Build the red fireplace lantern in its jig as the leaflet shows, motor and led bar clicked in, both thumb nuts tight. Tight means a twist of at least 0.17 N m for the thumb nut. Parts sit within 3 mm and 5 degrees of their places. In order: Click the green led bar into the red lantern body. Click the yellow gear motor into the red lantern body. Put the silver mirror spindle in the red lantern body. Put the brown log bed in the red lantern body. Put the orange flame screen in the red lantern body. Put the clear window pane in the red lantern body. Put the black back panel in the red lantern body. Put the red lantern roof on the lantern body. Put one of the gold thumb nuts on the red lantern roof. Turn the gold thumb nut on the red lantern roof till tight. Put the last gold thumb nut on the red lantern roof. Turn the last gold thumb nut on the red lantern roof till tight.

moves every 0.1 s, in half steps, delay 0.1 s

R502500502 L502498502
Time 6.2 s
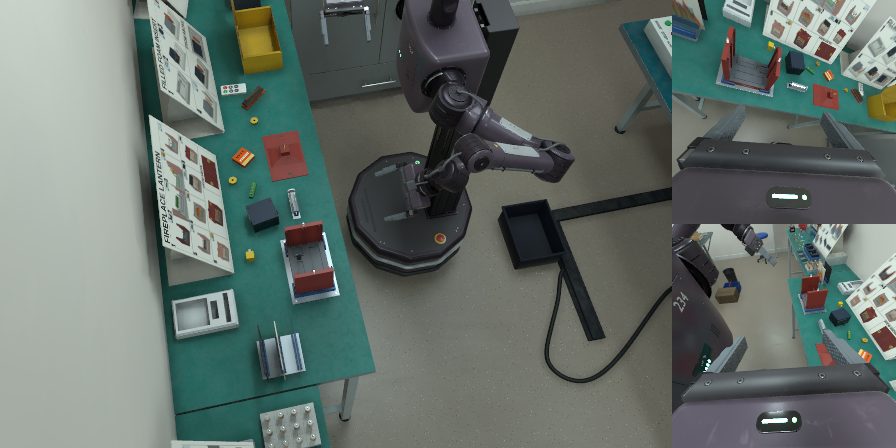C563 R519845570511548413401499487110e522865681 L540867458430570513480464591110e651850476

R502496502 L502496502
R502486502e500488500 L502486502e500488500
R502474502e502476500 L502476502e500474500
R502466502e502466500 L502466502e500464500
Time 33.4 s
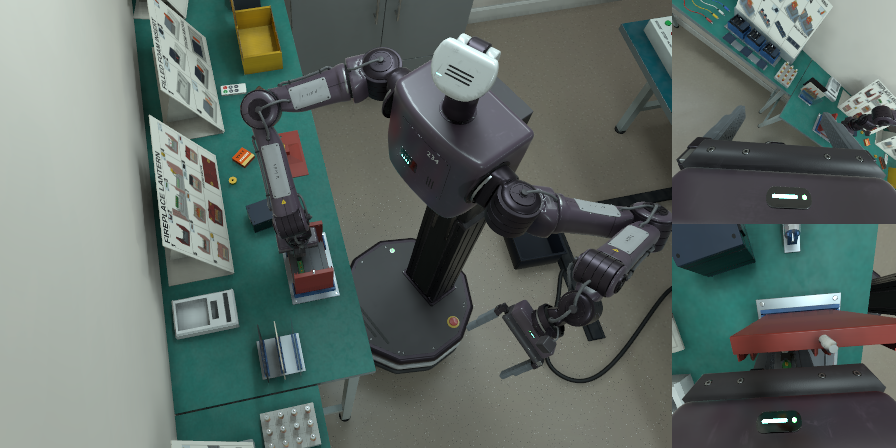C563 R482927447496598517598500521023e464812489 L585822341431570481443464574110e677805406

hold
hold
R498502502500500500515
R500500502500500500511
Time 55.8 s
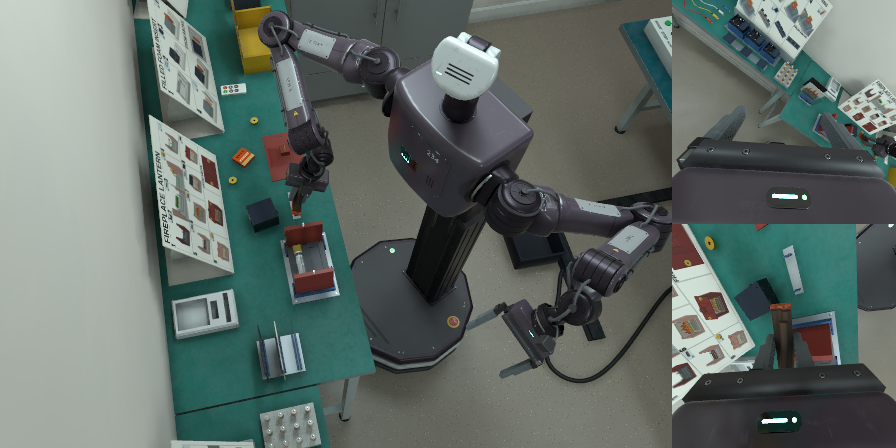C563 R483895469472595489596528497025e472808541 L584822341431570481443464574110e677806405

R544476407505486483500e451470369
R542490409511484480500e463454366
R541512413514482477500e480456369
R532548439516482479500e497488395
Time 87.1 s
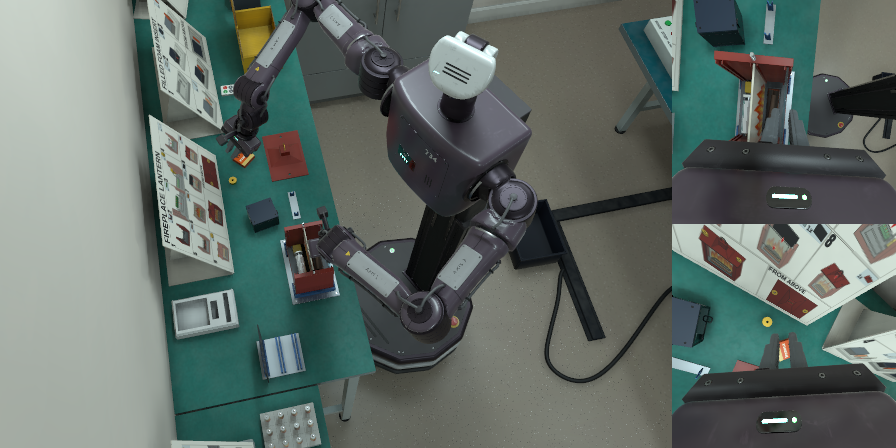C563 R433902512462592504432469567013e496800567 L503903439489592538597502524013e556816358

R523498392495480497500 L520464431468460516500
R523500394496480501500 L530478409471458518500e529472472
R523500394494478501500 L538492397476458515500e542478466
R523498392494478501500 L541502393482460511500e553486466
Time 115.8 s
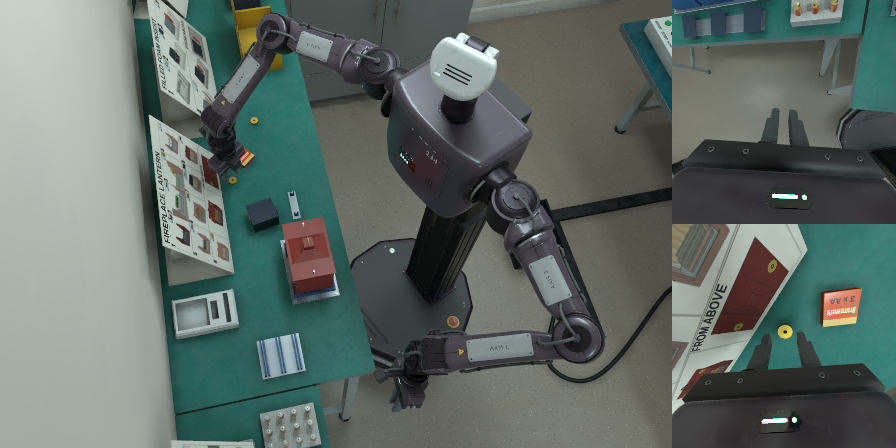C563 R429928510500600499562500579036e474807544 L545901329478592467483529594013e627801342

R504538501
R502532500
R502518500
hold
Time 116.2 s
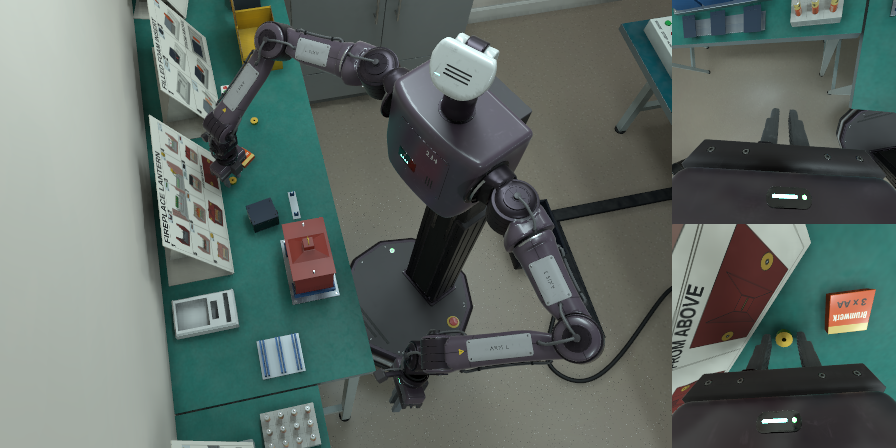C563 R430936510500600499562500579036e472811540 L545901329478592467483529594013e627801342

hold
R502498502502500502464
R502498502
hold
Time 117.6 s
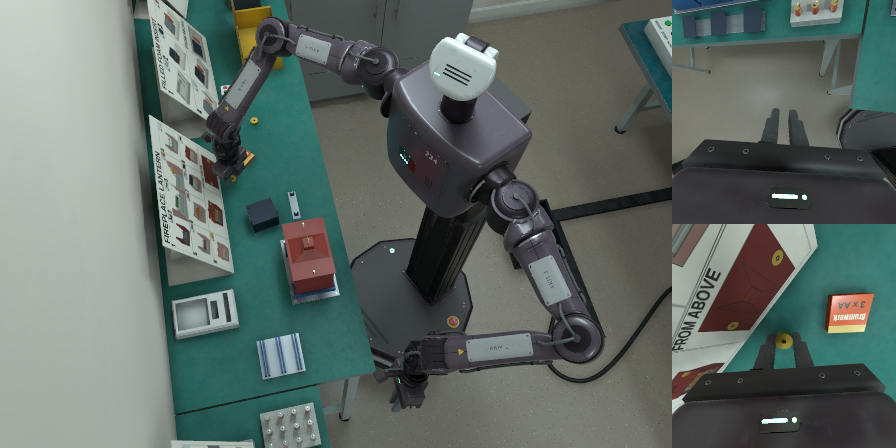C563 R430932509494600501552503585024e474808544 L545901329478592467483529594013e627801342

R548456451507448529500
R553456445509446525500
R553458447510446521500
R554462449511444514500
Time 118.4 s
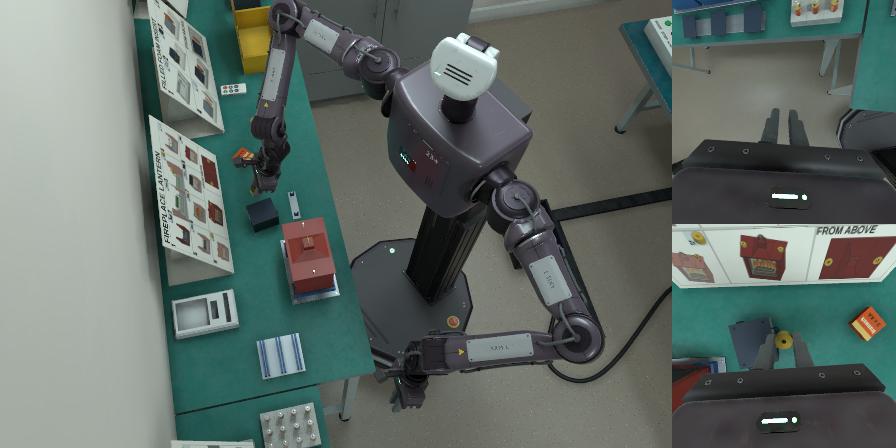C563 R451914488466594494469495595024e481803554 L545901329478592467483529594013e627801342

R556462449512440500500e482492479
R556464451512440500500
R558464453514440497500
R556464453513442494500
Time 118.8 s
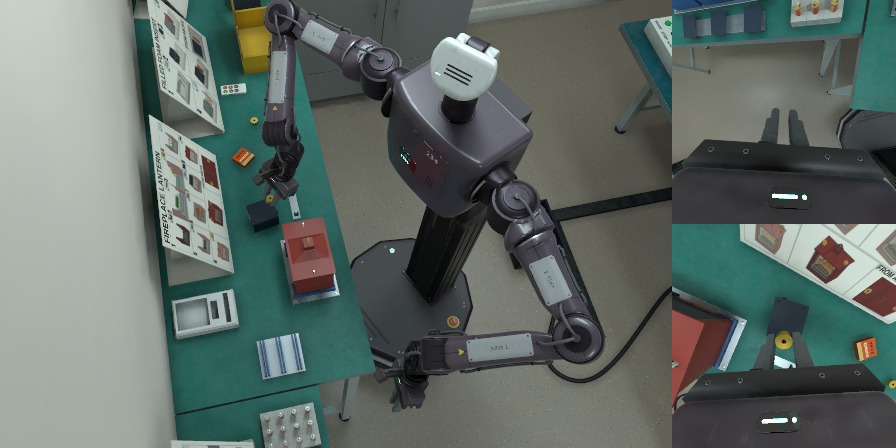C563 R464906476470595489429486569024e478802551 L545901329478592467483529594013e627801342

R557464455514444489500
R557466457517444485500
R556468459519446482500e457484420
R550470464519450482500e460478418
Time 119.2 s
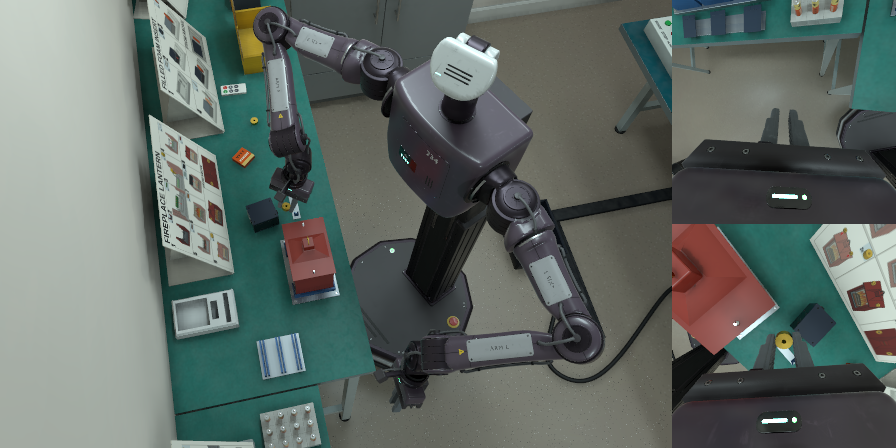C563 R476898466483598489405487530024e471801540 L545901329478592467483529594013e627801342

R543472470517456483500
R534480477514468485500
R524486487508478490500
R511492496
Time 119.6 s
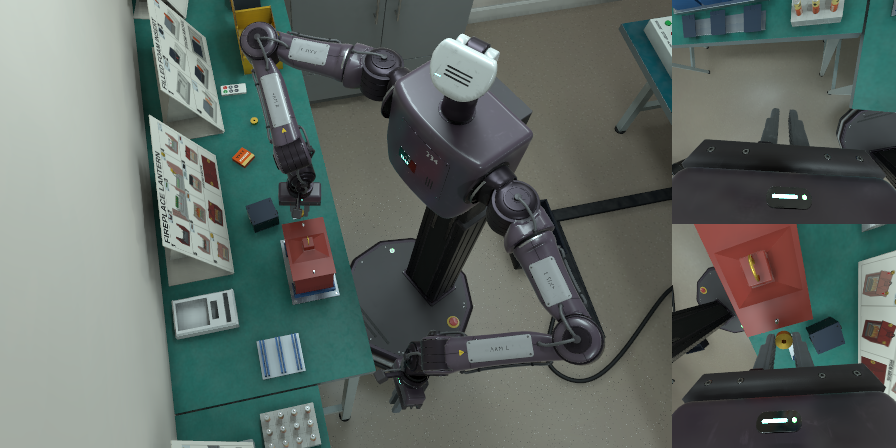C563 R486893459498600499400498496024e464797524 L545901329478592468483529594013e627802342

R502498502500498498500
hold
hold
hold
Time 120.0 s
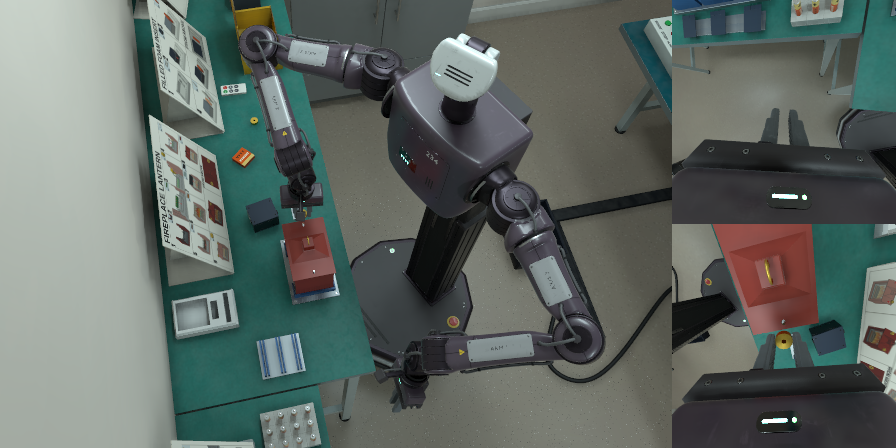C563 R487892458500600500400500491024e464797522 L545901329478592467483529594013e627801342

hold
hold
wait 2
R501500504
hold
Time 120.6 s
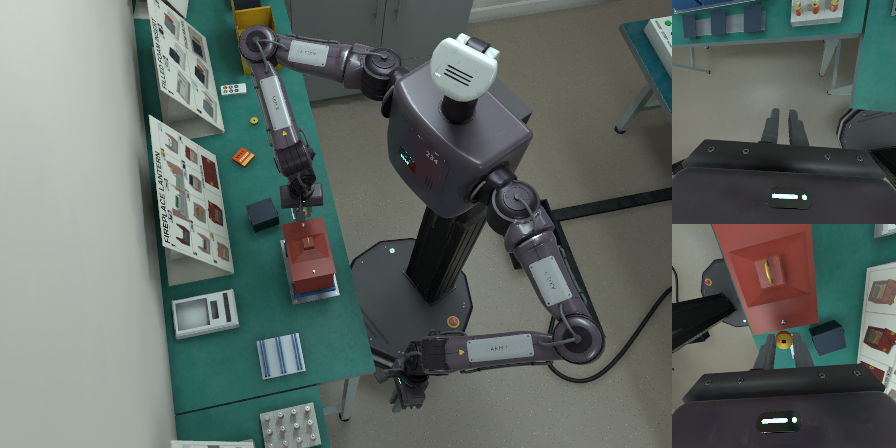C563 R487892458500600500400500491024e464797522 L545901329478592467483529594013e627801342

R501498504
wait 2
R503508495
R504518489
R502518489
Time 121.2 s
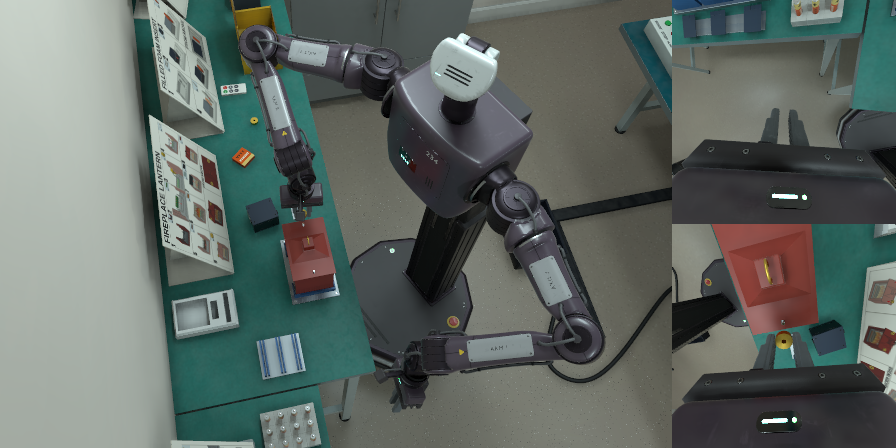C563 R487893458500600500400500491024e463797522 L545901329478592467483529594013e627801342

R501516492
R502514498
R502510502
R502506502
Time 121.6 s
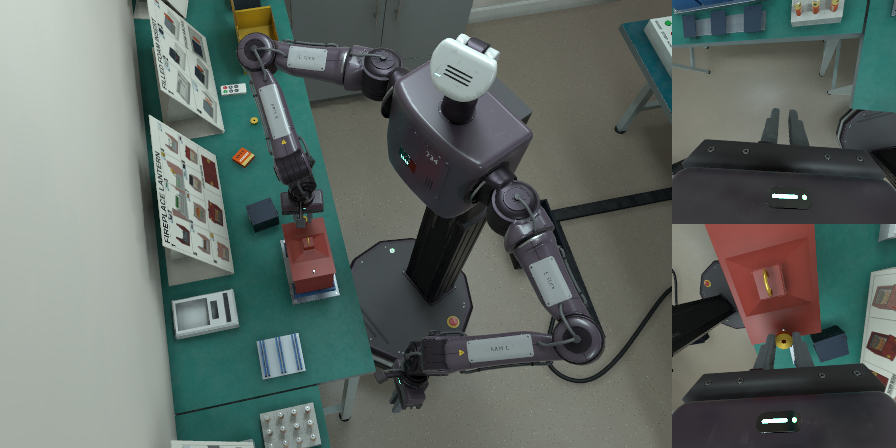C563 R487897455500600500400500491024e463799519 L545901329478592467483529594013e627801342

R500502502
hold
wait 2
R501500504
R501502504
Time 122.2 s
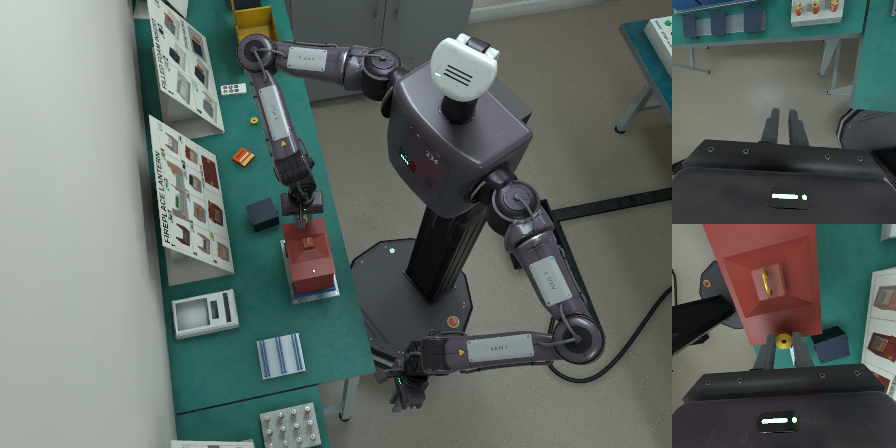C563 R487898455500600500400500491024e463800518 L545901329478592467483529594013e627801342

R500502502
R500502500
hold
R502500502
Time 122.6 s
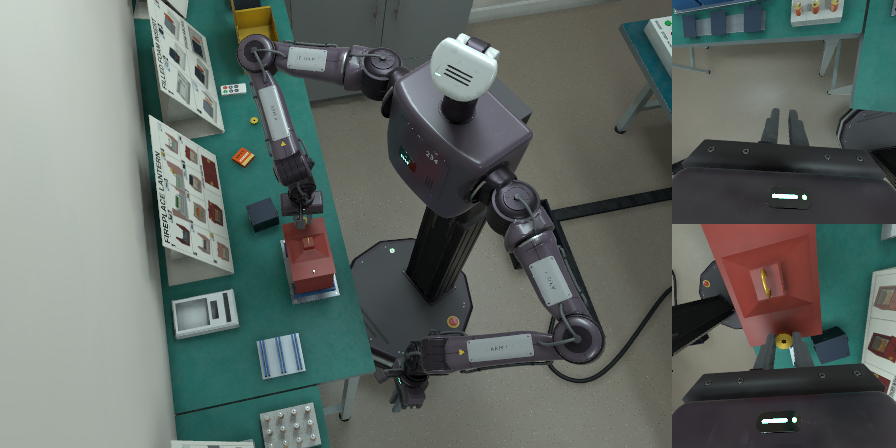C563 R487898455500600500400500491024e463800518 L545901329478592467483529594013e627801342

R505500503
hold
R501500506
R499502506
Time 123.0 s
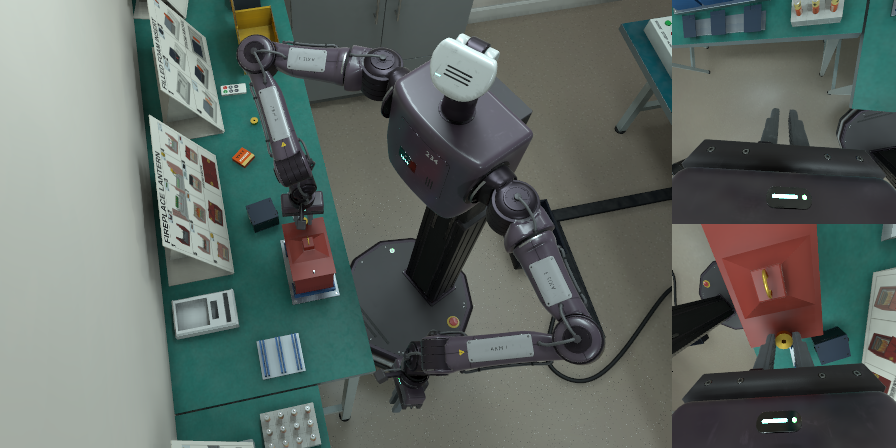C563 R487898455500600500400500491024e463800518 L545901329478592467483529594013e627801342

R501504504
hold
R501506504
R501506504
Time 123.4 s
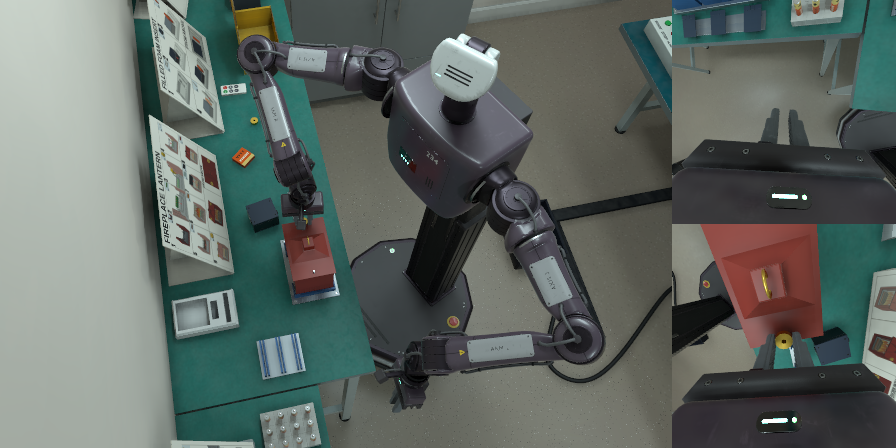C563 R487899455500600500400500491024e463800518 L545901329478592467483529594013e627802342

R501504504
R501502504
hold
hold
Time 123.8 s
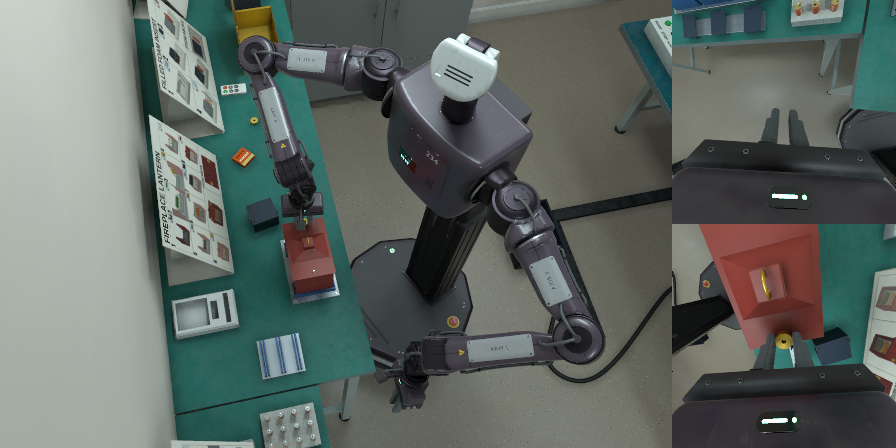C563 R487900455500600500400500491024e463801518 L545901329478592467483529594013e627801342

R501504504500528500500
R501502504500558500500
R501502504500582500500
R501502504500598500500e502508498
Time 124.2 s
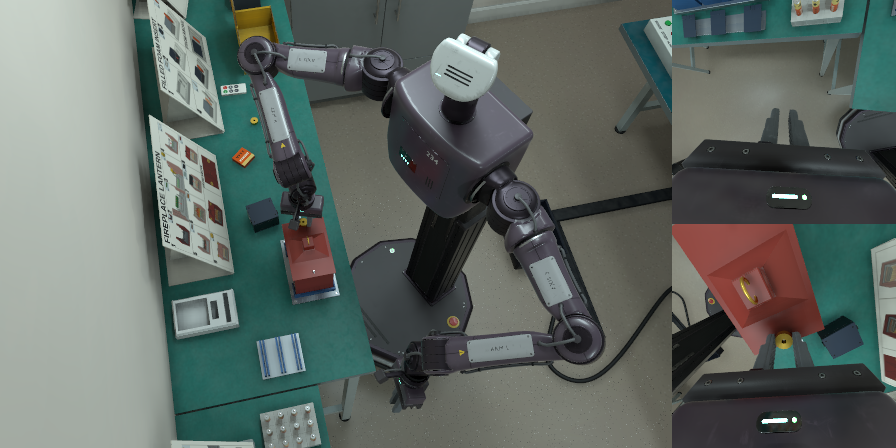C563 R487900455500600500402500521024e463802519 L545901329478592467483529594013e627801342

R501502504500606500500
R501502504500608500500
R501502504502608500500
R501502504502606500500e500510498
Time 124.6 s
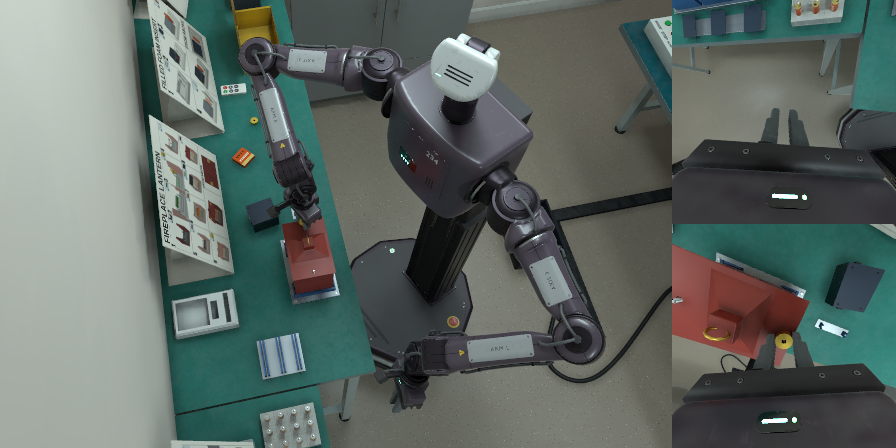C563 R487900455500600500447500585024e463804520 L545901329478592467483529594013e627801342

R501502504500608500500
R501502504500608500500
R501502504502608500500e499506496
R503502504502608500500e496490489
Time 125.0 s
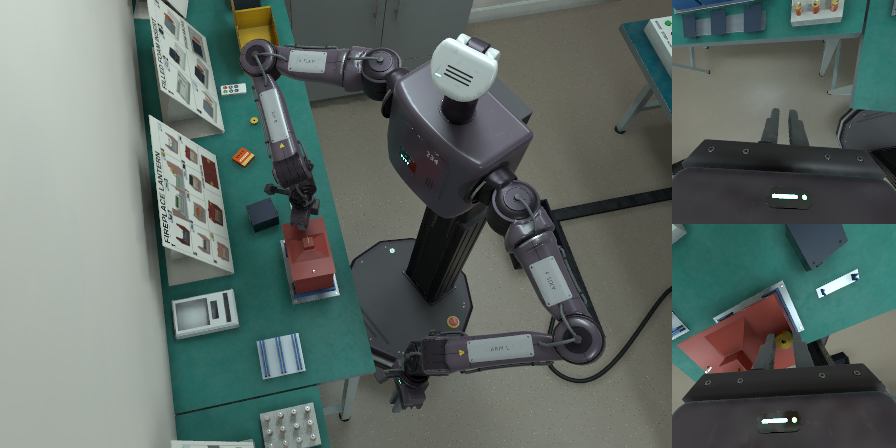C563 R487900455500600500526500597024e464806521 L545901329478592467483529594013e627801342

R503502504500608500500
R503502504500606500500e500504498
R501500504502606500500
R501500504502608500500e499506496
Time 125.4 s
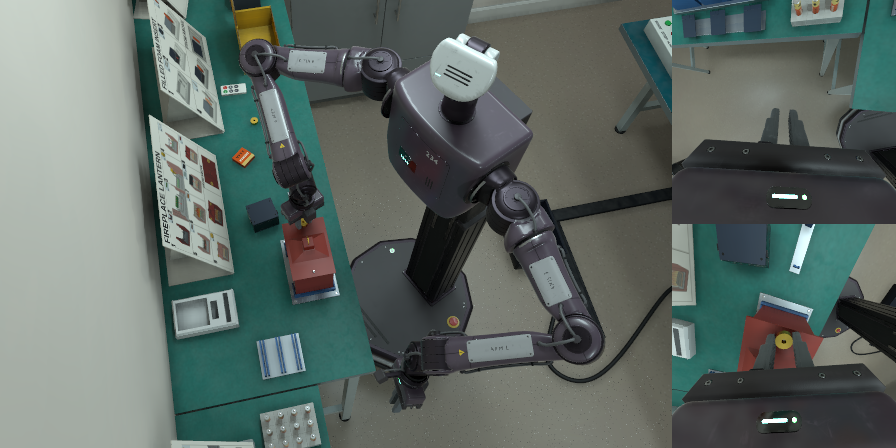C563 R487900455500600500588500547024e463806520 L545902329478592467483529594013e627801342

R503500504500608500500e497490494
R503500504500606500500
R503500504500606500500
R501500504500604500515e500506502
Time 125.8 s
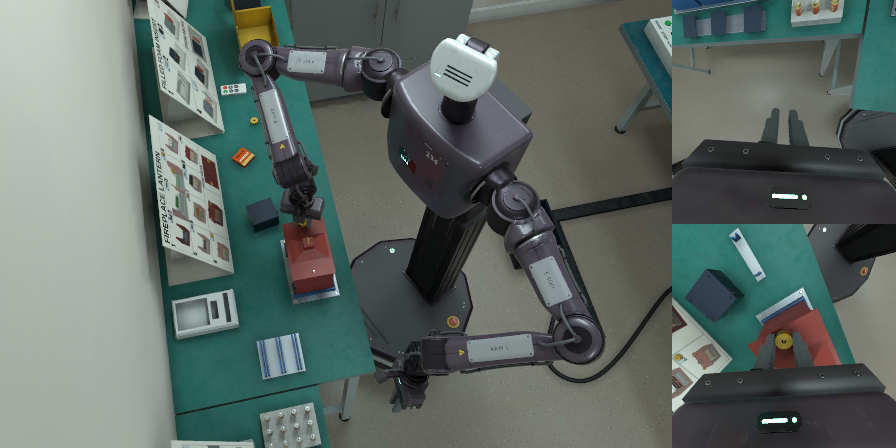C563 R487900455500600500594500467024e463806520 L545901329478592467483529594013e627802342

R501500504500588500510
R502500502500568500500
R502500502500538500500
hold
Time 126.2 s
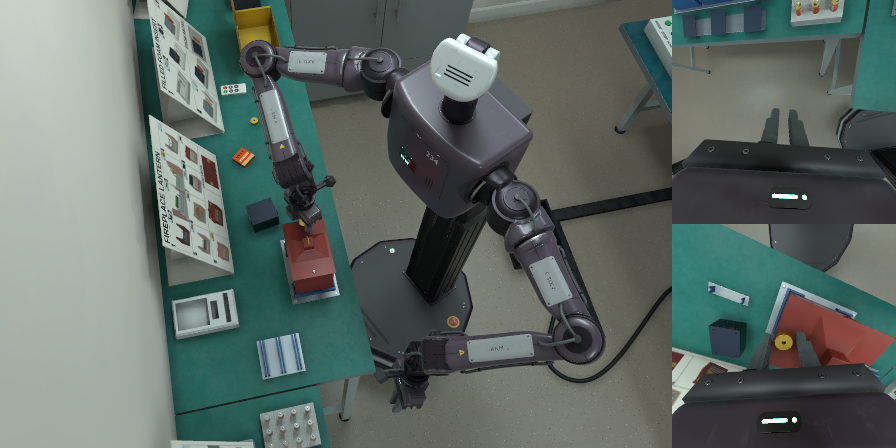C563 R487900455500600500559500419037e464807520 L545901329478592467483529594013e627801342

hold
hold
hold
R501498504500470500500
R501498504500438500500
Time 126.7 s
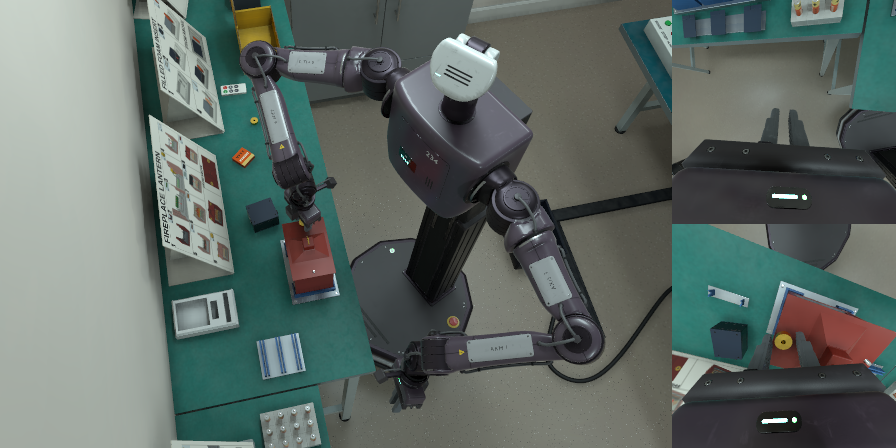C563 R487900455500600500557500418034e464808520 L545901329478592467483529594013e627801342

R500500502500414500500
R500500502500396500500e497488492
R502498502500390500500
R502498502500388498500
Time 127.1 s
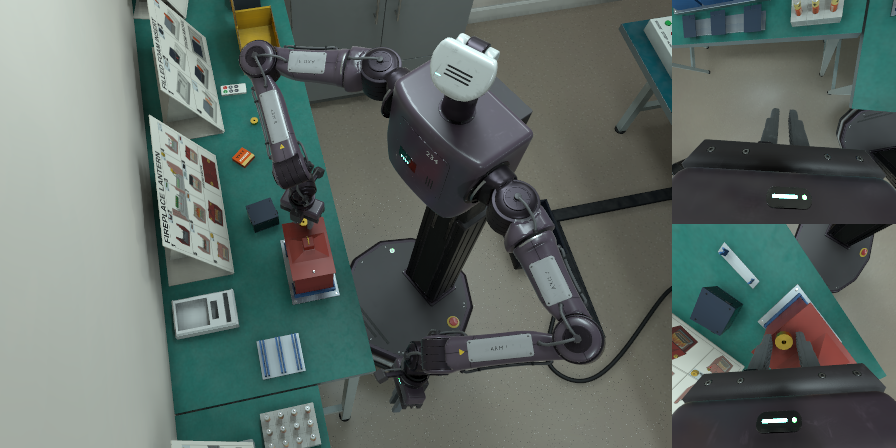C563 R487900455500600500595500468034e463806520 L545901329478592467483529594013e627801342

R501500504500386498500e497484494
R501498504498386500500
R500498502498388500500
R501500504500388500500
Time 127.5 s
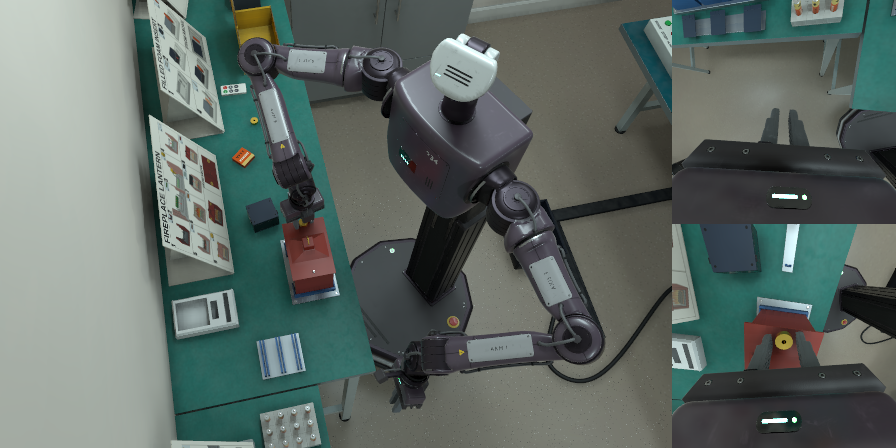C563 R487900455500600500586500552034e463803519 L545901329478592467483529594013e627802342

R500500502500386500500e496486491
R500498502500388500500
R500498502500388500500
R503500504500386500500e497488492
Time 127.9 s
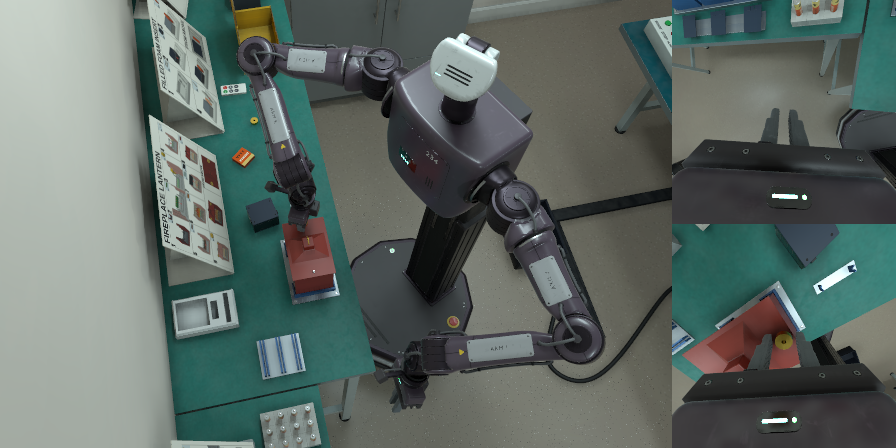C563 R487900455500600500516500599034e463801517 L545901329478592467483529594013e627801342

R500498502498386500500
R500498502498388500500e497482492
R501500504500388500500
R500498502500388500500
